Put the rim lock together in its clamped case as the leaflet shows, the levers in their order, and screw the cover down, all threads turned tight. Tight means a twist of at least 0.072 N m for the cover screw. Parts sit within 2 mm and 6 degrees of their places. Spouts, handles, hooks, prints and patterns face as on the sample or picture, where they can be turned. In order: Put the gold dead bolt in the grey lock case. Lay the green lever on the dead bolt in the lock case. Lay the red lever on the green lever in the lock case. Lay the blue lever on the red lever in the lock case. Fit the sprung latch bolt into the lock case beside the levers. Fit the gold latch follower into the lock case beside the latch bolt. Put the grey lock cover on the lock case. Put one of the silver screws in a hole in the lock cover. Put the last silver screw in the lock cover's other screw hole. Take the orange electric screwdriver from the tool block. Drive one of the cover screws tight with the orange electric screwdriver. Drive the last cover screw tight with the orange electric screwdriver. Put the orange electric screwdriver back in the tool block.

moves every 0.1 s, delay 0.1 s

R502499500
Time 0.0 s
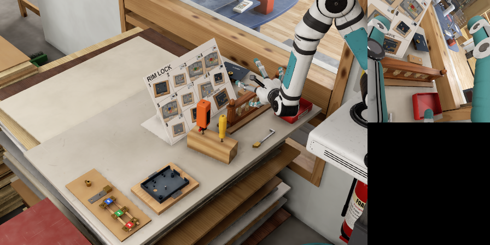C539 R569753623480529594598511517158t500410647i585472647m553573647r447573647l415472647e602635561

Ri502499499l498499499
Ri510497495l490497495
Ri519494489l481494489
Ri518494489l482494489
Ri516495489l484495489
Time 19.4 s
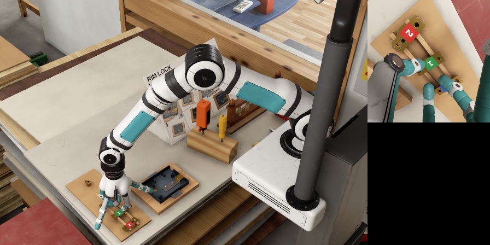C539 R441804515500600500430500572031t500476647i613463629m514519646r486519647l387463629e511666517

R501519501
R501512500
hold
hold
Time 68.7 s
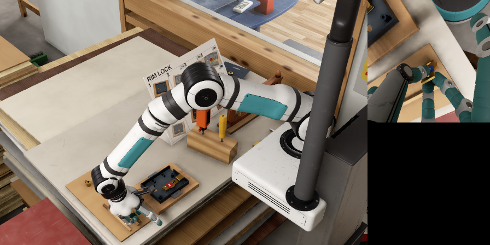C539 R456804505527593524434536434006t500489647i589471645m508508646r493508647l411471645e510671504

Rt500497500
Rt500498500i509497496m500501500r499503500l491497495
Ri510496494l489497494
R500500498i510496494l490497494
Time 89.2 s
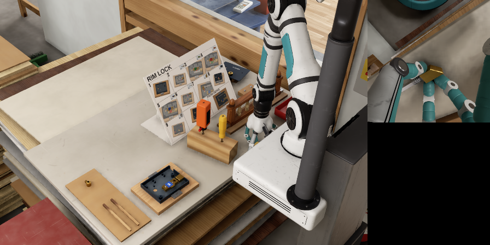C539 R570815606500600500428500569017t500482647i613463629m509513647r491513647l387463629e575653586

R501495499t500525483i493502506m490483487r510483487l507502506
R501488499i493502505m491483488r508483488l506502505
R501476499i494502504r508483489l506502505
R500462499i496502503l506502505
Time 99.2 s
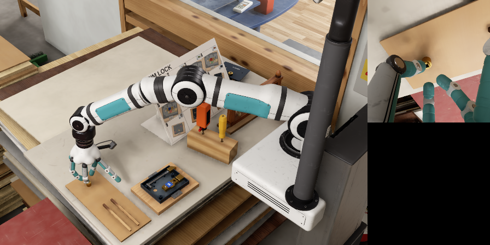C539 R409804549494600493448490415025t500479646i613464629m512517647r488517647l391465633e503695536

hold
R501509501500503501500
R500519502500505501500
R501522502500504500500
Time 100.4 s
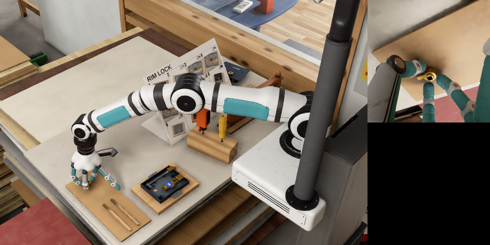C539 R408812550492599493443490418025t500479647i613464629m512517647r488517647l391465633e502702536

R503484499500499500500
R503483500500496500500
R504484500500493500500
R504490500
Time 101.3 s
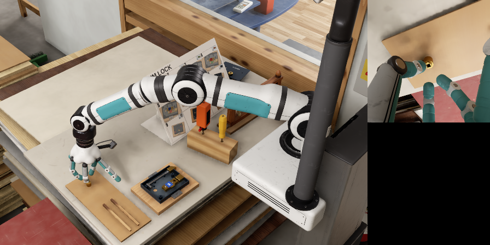C539 R409804550493599493449490415025t500480647i613464629m512517647r488517647l391465633e503694536

R501518499500501500500
R501521499
R501516500
R502508500
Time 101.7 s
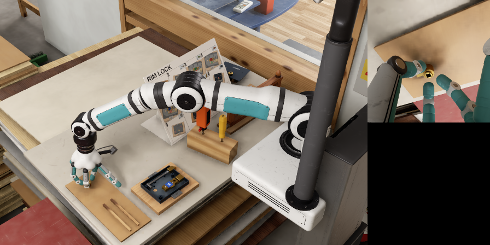C539 R409812549493599493448490415025t500480647i613464629m512517647r488517647l391465633e502701536

R502502500
Rt500499500
hold
Rt500502500m499498500r501498500
Rt500504500m497496500r503496500
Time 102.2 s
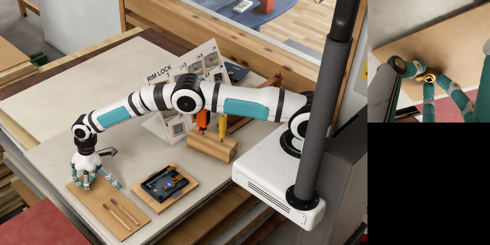C539 R409813550493599493448490415025t500480646i613464629m512517647r488517647l391465633e502702536

Rt500504500m497496500r503495500
Rt500505501m497495500r504495500
Rt500504500m497495499r504495499
Rt500501500m499498499r501498499
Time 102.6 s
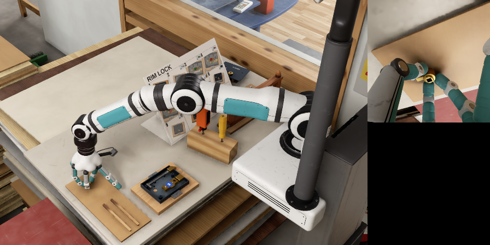C539 R409813550493599493448490415016t500484647i613464629m510513647r490513647l391465633e502702536

Rt500505496i499500501m496495496r504495496l497499497
Rt500510493i496501504m494492494r506492494l501500500
R502499500t500513492i493502506m492490493r508490493l503501503
R502492500i493502506m493491494r507491494l505502504
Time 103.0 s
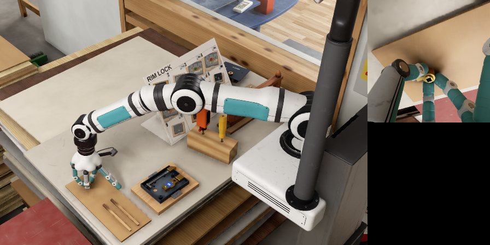C539 R409813549493599493448490415013t500485646i612464630m509512647r491511647l392465634e502702536

R504484500i494502505l504501503
R515478498i494502505l504501503
R529477496i494502505l505502503
R540478494
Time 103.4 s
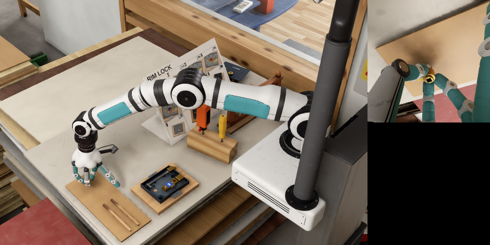C539 R411808549492599493448490415013t500486646i604466637m509512646r491511647l397467638e503694536

R546482494
R551486493500501500500l505501503
R557488492l506502503
R562490491
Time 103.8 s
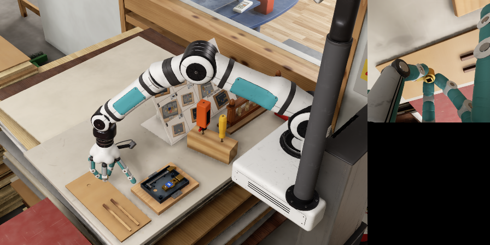C539 R429801547491599493448490415013t500486646i600468640m509512646r491511647l402469641e510671535

R564493490
R564497490499500499500l504501502
R561503491
R551509493500501499500
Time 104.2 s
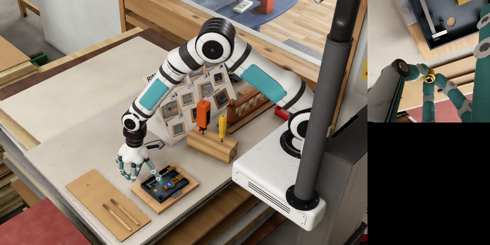C539 R455798543491599493447489416013t500486646i600468640m509512646r491511647l408470644e521654534

R534514496
R519513498
R508507499
R503501499
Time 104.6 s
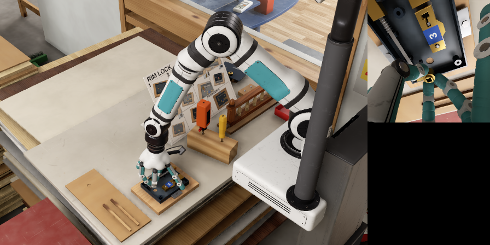C539 R471803541492599493446490416013t500486646i600468640m509512646r491511647l411471645e523651535

hold
hold
R501504500500501499500
R501509499501502499500
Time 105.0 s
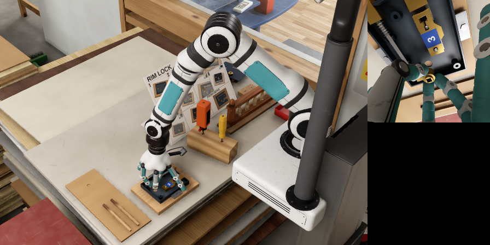C539 R471804541492599493446490416013t500486646i600468640m509512646r491511647l411471645e523651535

R501510499501501499500
R501508499
R501506500
R502506500
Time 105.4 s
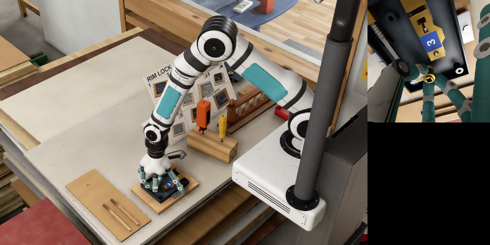C539 R470808541494600494445491417013t500486646i600468640m509512646r491511647l411471645e521654534

hold
R501501500
hold
hold
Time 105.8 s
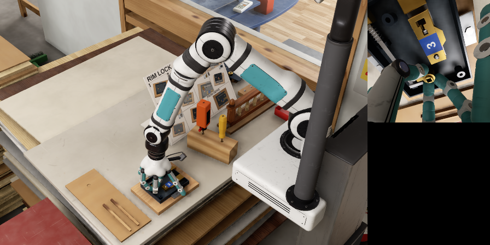C539 R471809541493600494445491417013t500486646i600468640m509512646r492511646l411471645e520656535

Rt500509495m494493496r505494496
R501499500t500503499m498498499r502498499
Rt500499500m500501500r500501500
hold
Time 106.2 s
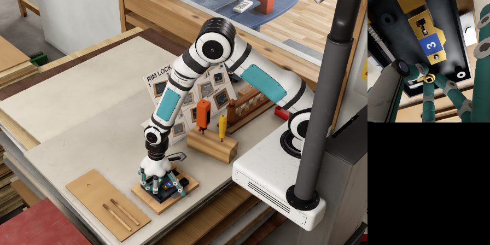C539 R471809541493600494445491417014t500485647i600468640m509512647r492511646l411471645e520656535

Rt500500499m500501499r499501500
Rt500500499m501501499r499502500
Rt500499499m501502499r498503500
Rm501501500r497503500
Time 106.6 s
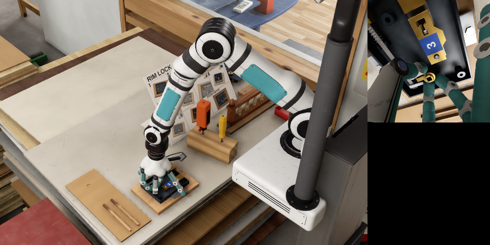C539 R471809541493600494445491417016t500483646i600468640m510513646r492511646l411471645e520656535

Rr497503501
R501498500r497504502
R501496500r496504502
R501491500r496504502
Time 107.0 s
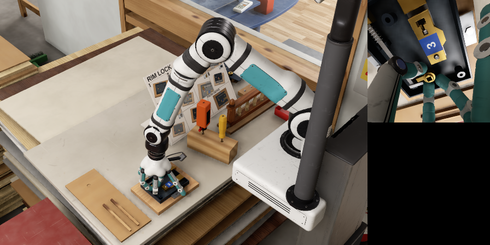C539 R471809541493600494445491417018t500482646i600468640m511515646r491512645l411471645e520656535

R502484500r497503502
R502480500t500500501i504499497r500501501l492497496
R502479500t500499501i507498495m500501500l487496492
R502487500i507498494r501499499l487496492
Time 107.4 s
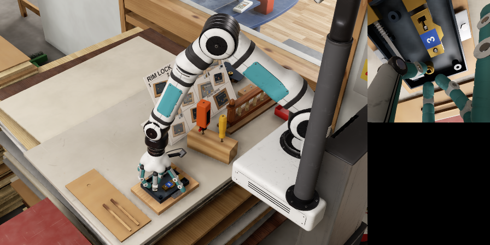C539 R470804541493600494445491417021t500482646i600468640m511515646r488516647l410470645e523652534

Ri507497494l487496491
R501499500i507497494l488496491
Ri506498495l491497493
Rt500499500l495498495
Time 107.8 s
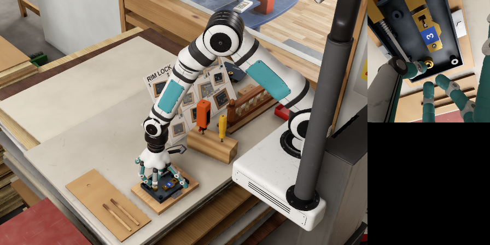C539 R471801541493600494445491417021t500482646i609465633m511515646r489515646l393465634e524650534

Rt500489504m506508504r494508504
Rt500468507i501500499m520527507r481527507l499500499
Rt500453505m528538505r472539505l496499496
Rt500445497m534546497r467546497l496499496
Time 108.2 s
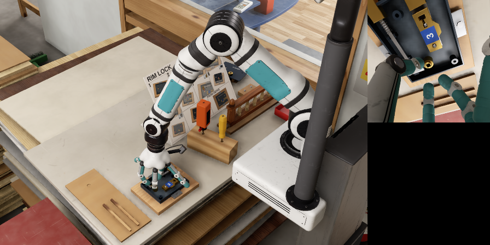C539 R471801541493600494445491417044t500469651i612464630m517524650r483524650l391464632e524650534

Rt500460494i502499498m526536493r474536493
Rt500475494l496499496
Rt500489497i502499498l496499496
hold
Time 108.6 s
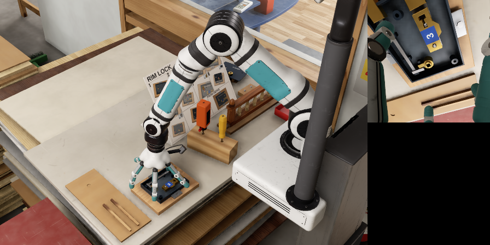C539 R470801541493600494445491417156t500413648i612464630m551570648r450569648l390464632e524650534

Rt500498499m501501500r499501500
R502498501500501500500t500503500m499498500r501498500l498499498
R503495504500506500500t500507500m496495500r504495500
R505491508499513499500t500510500m495493500r506493500
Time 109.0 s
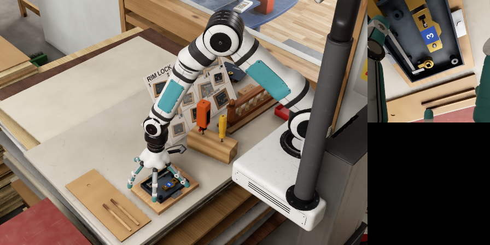C539 R471800541494600494444492418158t500411647i613463629m552571647r448571647l390464631e525649534

R508486514499522498500t500511500m494492500r506492500
R510483519499530498500t500509500m494492500r506492500
R511480521499534498500t500507500m494491500r506491500
R511479523499536497500t500505500m494491500r506491500
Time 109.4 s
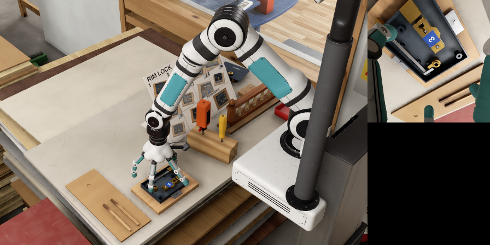C539 R473796547494600495422492438139t500423647i613463629m545563647r455563647l389464631e529646536

R511478523499536497500t500505500m493491500r506491500
R511479523499536498500t500506500m493491500r507491500
R512479522499536498500t500507500m493491500r507491500
R511478523499536497500t500508500m493491500r507491500
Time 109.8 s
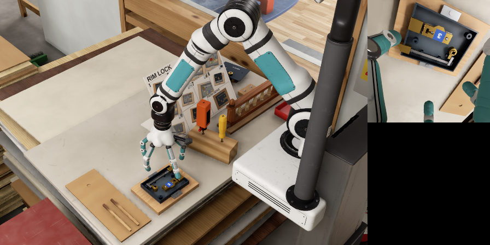C539 R478786558495600496400495492113t500431647i613463629m537551647r463551647l389464631e537640539

R511478523499536497500t500508500m493490500r507490500
R512479523500537498500t500509500m493490500r507490500
R512479522500537498500t500509500m493490498r507490498
R512479522500536498500t500508499m493490493r507490493
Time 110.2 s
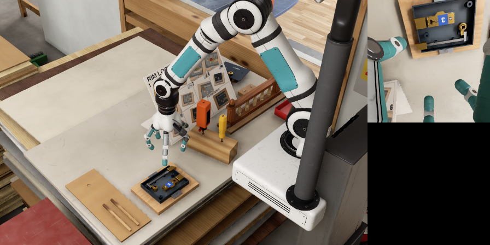C539 R481778566496600497408498539091t500440647i613463629m530541647r471541647l389464631e542637541

R511479523500536498500t500509500m493491490r507491490
R511479523500536498500t500510500m494491488r506491488
R511478523500536499500t500511497m494492492r506492492
R511478523500537499500t500511493m494492496r506492496
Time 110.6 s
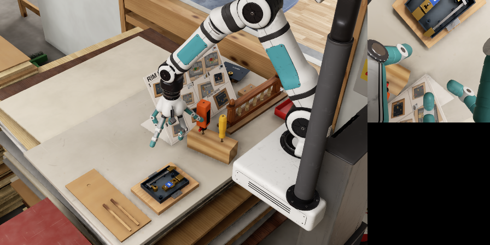C539 R485769576498600498440500580063t500451647i613463629m521528637r480528637l389464631e548633542

R512479522500537498500t500511490m498497499r502497499
R512479522500536498500t500510489m498497499r502497499
R511479522501535499500t500510493m498497500r502497500
R510481521501533499500t500509496m498497500
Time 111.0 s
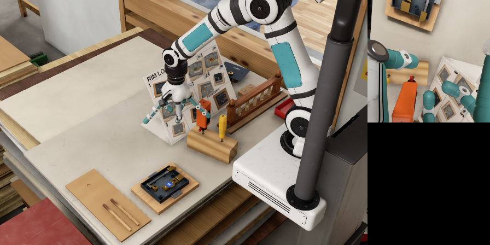C539 R490760586499600499490501600043t500466637i613463629m516522633r484522633l389464631e554631543

R509485516501526499500t500504501m500499500r500499500
R506489511501518499500t500498500i499500501m498498498r502498498l499500499
R504494505500509500500t500495499i499500500m499500500r500499500l498499498
Rt500499498
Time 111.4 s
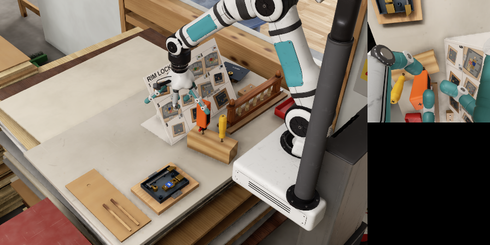C539 R493754593500600500529500596035t500472634i613463629m515520632r485520632l389464631e557630543

R502499500500500500500t500505499m500500501r500500501
Rt500503500
Rt500502500l499500499
Rt500501500i504499496 B500496500
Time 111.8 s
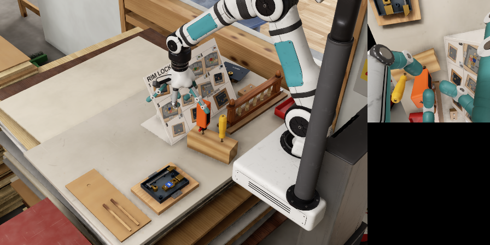C539 R493754593500600500532500595034t500473632i608464633m514520633r486519633l388463630e557630543

Rt500503498i503499497m499497498r502498498l501501501 B500488500
Rt500502500i505499496m501500500r500500499l499500499 B500476500
Ri502499498r500501500l498499498 B500465500
Rt500501501i503499498m501501501r499501501 B500454500
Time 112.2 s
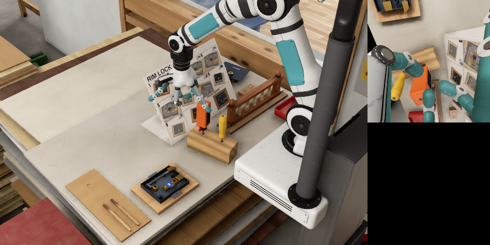C539 R497754598500600500531500595031t500475632i609465633m514518632r487518632l390464632e564630550

Ri504499496m500501500 B500446500
Ri504499496l499500499 B500440501
B500436501
B500433500
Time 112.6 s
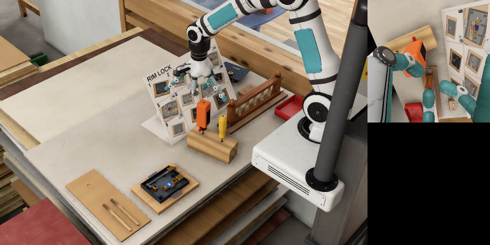C539 R514754615500600500531500595032t500476632i612464629m514519632r486519633l388463630e581630567

Rl498500498 B500432500
B500433500
Rl497499497 B500436500
B500442500
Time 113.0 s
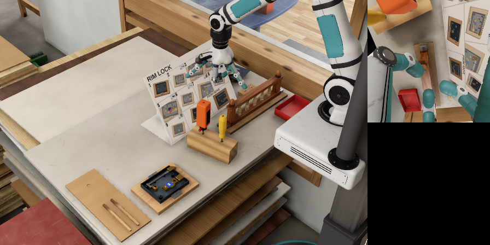C539 R532754633500600500531500595032t500476632i613463629m514520632r486519633l389464631e596630583

B500449500
Rl498499498 B499458500
B499468500
B500479500
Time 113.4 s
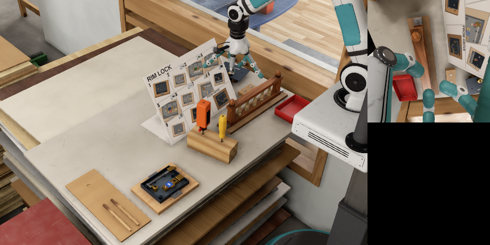C539 R548754649500600500531500595032t500476632i613463629m514520632r486519633l388464630e612630599

B501490500
hold
R499500498
hold
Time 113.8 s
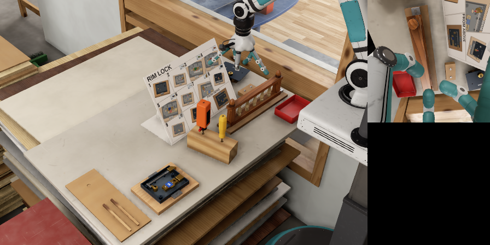C539 R551754653500600500531500595032t500476632i613463629m514520632r486519633l387463629e616630603

hold
hold
hold
hold
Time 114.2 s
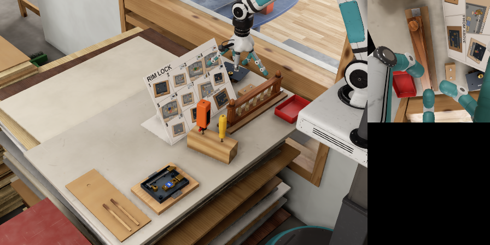C539 R551754652500600500531500595032t500476632i613463629m514520632r486519633l387463629e616630603

hold
R502495509
R502490520
R502485535
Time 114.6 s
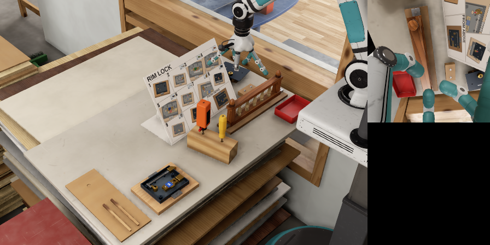C539 R551753654500600500531500595032t500476632i613463629m514520632r486519633l387463629e616630603

R501482546
R501481554
R501483557
R501486558
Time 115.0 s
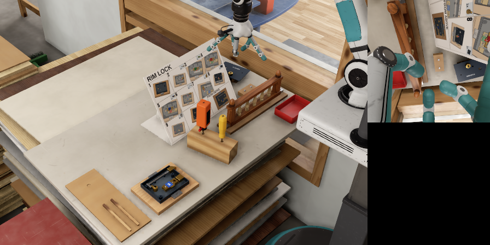C539 R551746675500600499531501595032t500476632i613463629m514520632r486519633l387463629e613635613

R501490559
R502496559
R502503559
R501514556
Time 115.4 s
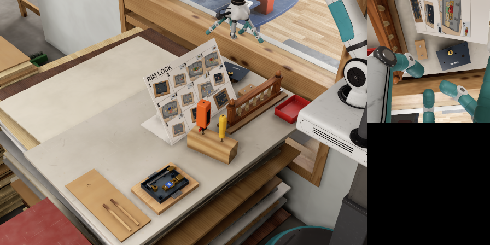C539 R550742697500600499531501595032t500476632i613463629m514520632r486519633l387463629e610643624

R500526551
R501539540
R501549528
R501555515
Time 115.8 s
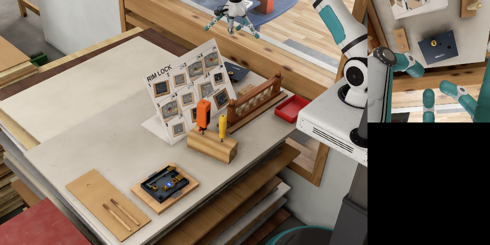C539 R550753719501600499531501595032t500476632i613463629m514520632r486519633l387463629e605660639

R500558506
R501560501
R501559499
R501557499
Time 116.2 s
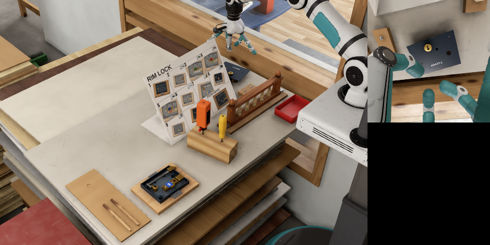C539 R550778723501600499531501595032t500476632i613463629m514520632r486519633l387463629e602674646

R501554498
R500541499
R501527499
R501513499
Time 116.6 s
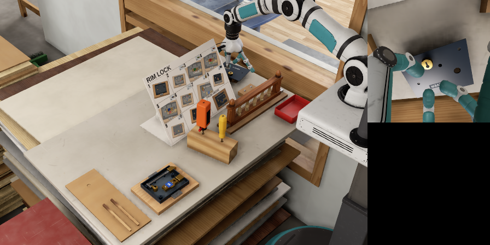C539 R550800723501600499531500595032t500476632i613463629m514520632r486519633l387463629e599687650

hold
hold
R501499499
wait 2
R501499499
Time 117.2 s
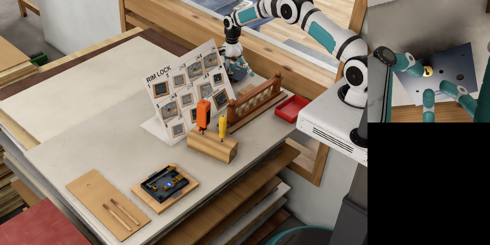C539 R550804723500600500531500595032t500476632i613463629m514520632r486519633l387463629e599689650

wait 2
R503509498
R504518497501500501500
R504521498
R502515500
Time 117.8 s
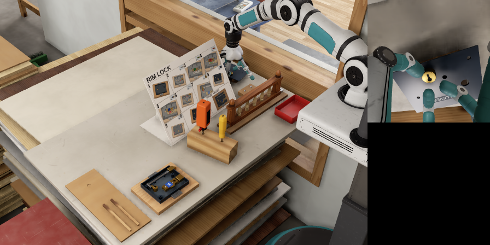C539 R550809723500600500531500595032t500476632i613463629m514520632r486519633l387463629e599691650

R501509499
R501502499
hold
hold
Rt500501500m499499500r501499500
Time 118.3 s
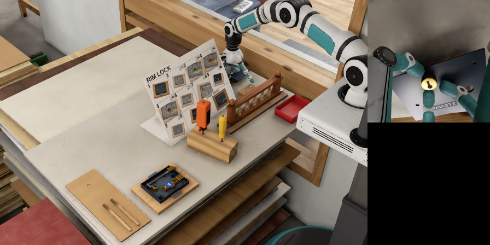C539 R551812723499600501531500595031t500476632i613463629m514519632r486519632l387463629e599694651

Rt500504500m497496500r503496500
hold
Rt500504500m497496500
Rt500504500m497496500r503496500
Rt500504501
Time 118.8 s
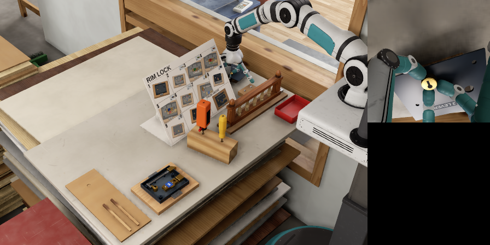C539 R551812723499600501531500595022t500481632i613463629m511515632r489515632l387463629e599694651

Rt500499501r503497501
Rt500502499i499500501m499498499r501499499l501500501
Rt500508493i496501504m495493494r504494494l503501503
Rt500514489i494502505m492490490r507491490l506502505
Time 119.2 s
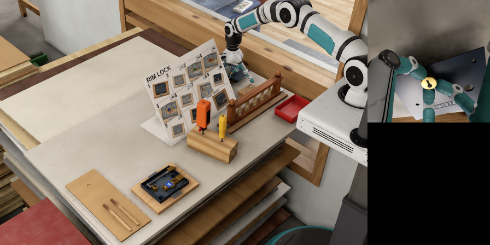C539 R551812723499600501531500595017t500483632i612463629m510514632r491513632l387463629e599694651

Rt500514489i494502505m492489490r508489490l508503507
Ri494502505
R501498499i494502505l506502505
R501492499i494502505l506502505
